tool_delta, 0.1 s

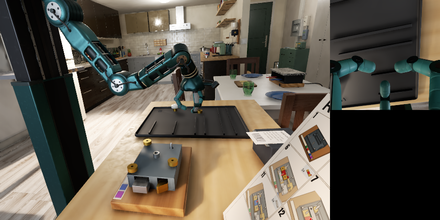R 91 272 754, -7 100 1, -77 -5 -63, 38, tips 0 -27 136, 24 14 136, -23 14 137. Base. Camera 1154, -2 33 95, 100 7 0

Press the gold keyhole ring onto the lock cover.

R472446507501501476501t500500500i500500500m500500500 B500500500
